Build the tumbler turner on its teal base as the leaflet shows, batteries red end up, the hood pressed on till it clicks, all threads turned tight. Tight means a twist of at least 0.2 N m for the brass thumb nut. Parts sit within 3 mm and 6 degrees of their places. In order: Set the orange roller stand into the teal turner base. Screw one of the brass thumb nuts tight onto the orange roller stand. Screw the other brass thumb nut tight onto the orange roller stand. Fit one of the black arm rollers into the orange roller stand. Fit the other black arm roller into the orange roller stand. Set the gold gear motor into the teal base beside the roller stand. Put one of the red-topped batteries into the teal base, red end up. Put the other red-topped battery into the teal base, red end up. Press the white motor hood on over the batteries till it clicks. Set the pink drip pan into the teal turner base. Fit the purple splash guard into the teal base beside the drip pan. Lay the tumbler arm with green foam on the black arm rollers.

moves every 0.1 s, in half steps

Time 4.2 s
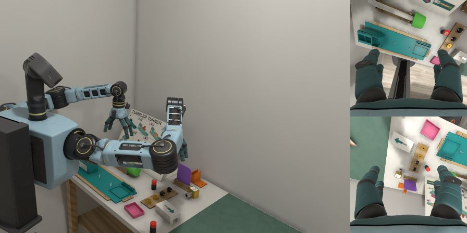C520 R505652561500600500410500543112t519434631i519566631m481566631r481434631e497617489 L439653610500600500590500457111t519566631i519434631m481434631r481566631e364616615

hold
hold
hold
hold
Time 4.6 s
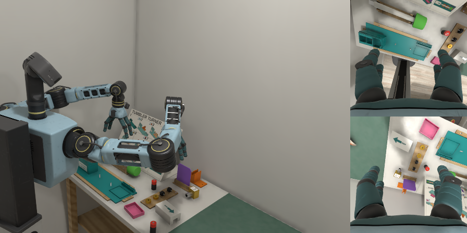C520 R505652562500600500410500543112t519434631i519566631m481566631r481434631e497618488 L438653612500600500590500457111t519566631i519434631m481434631r481566631e364616615

hold
hold
hold
hold
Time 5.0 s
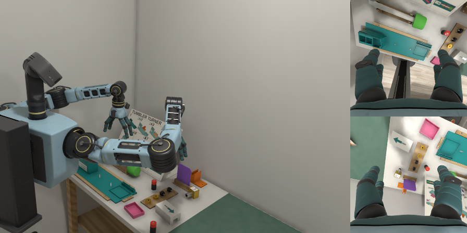C520 R505652562500600500410500543112t519434631i519566631m481566631r481434631e497618488 L439653611500600500590500457111t519566631i519434631m481434631r481566631e364616615

hold
hold
L496476499501500496500e494482501
L494452501503500490500e486462502
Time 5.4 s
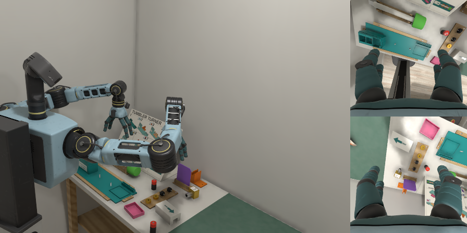C520 R505652561500600500410500543112t519434631i519566631m481566631r481434631e497618488 L439652611501600500590499457111t519566631i519434631m481434631r481566631e364615615

L492418501505500484500
L490394500508500481500
L490376500507500478500
L490370500508500476500
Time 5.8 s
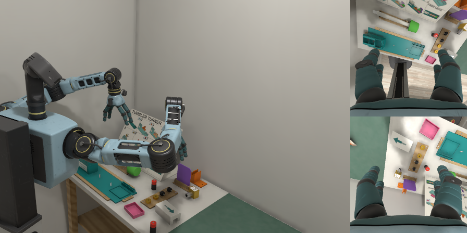C520 R505652561500600500410500543112t519434631i519566631m481566631r481434631e497618488 L438635612512599504590491456111t519566631i519434631m481434631r481566631e360607615

L490366500508500476500
L490366500510500475500
L490366500510500475500
L490366500510500475500
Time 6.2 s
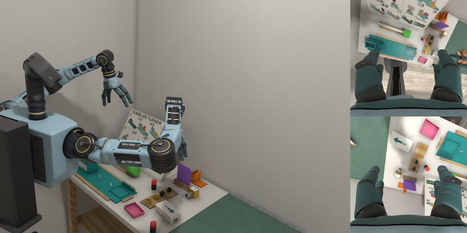C520 R505652561500600500410500543112t519434631i519566631m481566631r481434631e497618488 L437615612524597509588482456111t519566631i519434631m481434631r481566631e356597613

L490366500508500476500
L490366500508500476500
L490370500508500476500
L488374499508500476500
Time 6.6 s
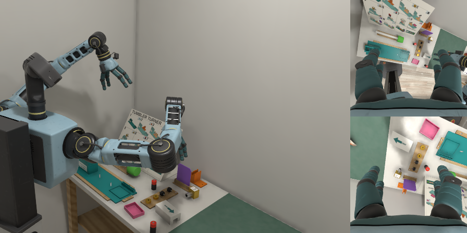C520 R505652561500600500410500543112t519434631i519566631m481566631r481434631e497618488 L437591612538591513584471455111t519566631i519434631m481434631r481566631e354588608

L490392500507500478500
L490412500506500482500
L493446499504500488500
L496472499
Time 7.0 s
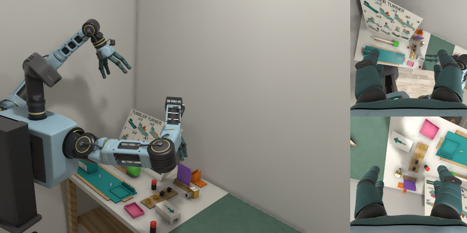C520 R505652561500600500410500543112t519434631i519566631m481566631r481434631e497618488 L436577612547587516581465453111t519566631i519434631m481434631r481566631e354582603

hold
hold
hold
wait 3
L494500498
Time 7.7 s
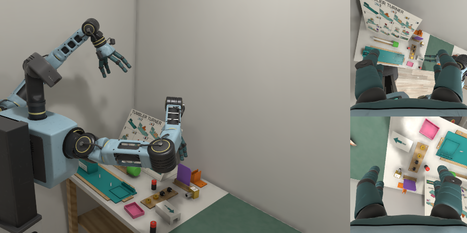C520 R505652561500600500410500543112t519434631i519566631m481566631r481434631e497618488 L436577612547587516581464453111t519566631i519434631m481434631r481566631e354581603

hold
L494498498
L494498498
hold
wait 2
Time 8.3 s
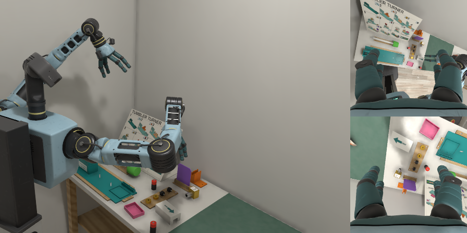C520 R505652561500600500410500543112t519434631i519566631m481566631r481434631e497618488 L435577612547587516581464453111t519566631i519434631m481434631r481566631e353581603

R506498515
R518500532501502498500t500506500i500494500m500494500r500506500
R532514553506506495500t500512500i500488500m500488500r500512500
R543532569513512490500t500512500
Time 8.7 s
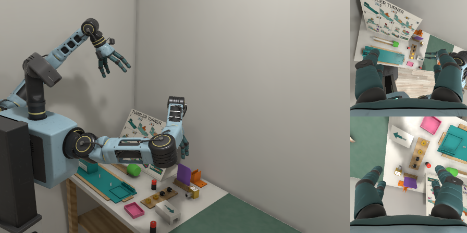C520 R508653567501600501411500545100t519442632i519558632m481558632r481442632e497615492 L435577612547587516581464453111t519566631i519434631m481434631r481566631e353581603

R550550582517516488500t500511500i500489500m500489500r500511500
R555562589518518486500t500511500i500489500m500489500r500511500
R559568594518516486500t500511500i500489500m500489500r500511500
R560570595518516486500t500511500i500489500m500489500r500511500
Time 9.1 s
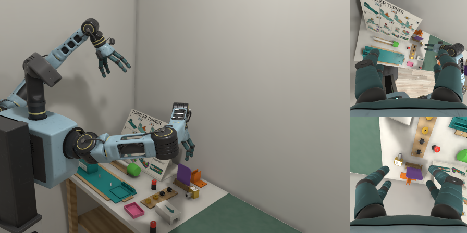C520 R518663582508599509415502553074t519456631i519546632m481546632r481454632e498612500 L435577612547587516581465453111t519566631i519434631m481434631r481566631e353581603

R559570597520516488500t500511500i500490500m500490500r500510500
R559570594520516488500t500511500i500489500m500489500r500511500
R559570594521516486500t500510500i500489500m500489500r500511500
R559572594521518486500t500505500i500495500m500495500r500505500
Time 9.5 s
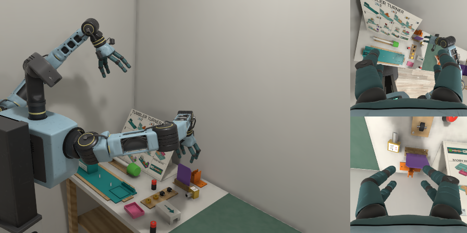C520 R528675598515597518421501561050t519468632i519535632m481535632r481466632e499612513 L435577612547587516581465453111t519566631i519434631m481434631r481566631e353581603

R556574591523520483500t500503499i500495499m500495499r500505499
R554578587523520483500t500504499i500494499m500494499r500506499
R549586581518516486500t500511497i500483496m500483496r500517496
R543590572t500504499i500494499m500494499r500506499
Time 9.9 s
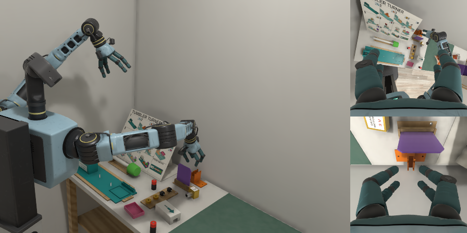C520 R538688612524594526427500569033t519475630i519525630m481525630r481475630e497617527 L435577612547587516581465453111t519566631i519434631m481434631r481566631e353581603

R531586555506504495500t500497501i500502501m500502501r500498501
R520574536
R509552517
R504530505
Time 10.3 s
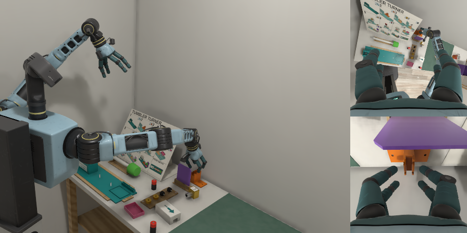C520 R542700618525593527428500569043t519470631i519529631m481529631r481471631e493626538 L436577613547587516581464454111t519566631i519434631m481434631r481566631e353581603

R500512500i500501500m500501500r500499500
hold
hold
hold
hold
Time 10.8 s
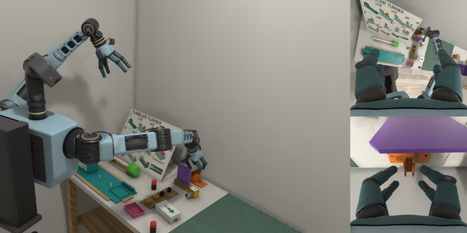C520 R542701619526593527428500569043t519470631i519530631m481530631r481470631e493627539 L435577612547587516581464453111t519566631i519434631m481434631r481566631e353581603

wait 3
R494496498
R492496497
hold
R495496496
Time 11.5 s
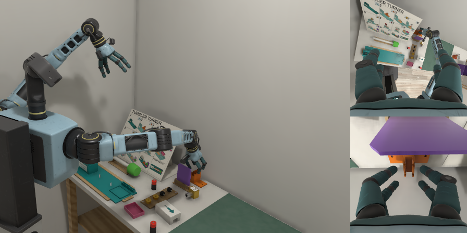C520 R542701618526593527428500569043t519470631i519530631m481530631r481470631e493627538 L435577612547587516581464453111t519566631i519434631m481434631r481566631e353581603

hold
hold
R497514500
R498532503
R496548502498500499500
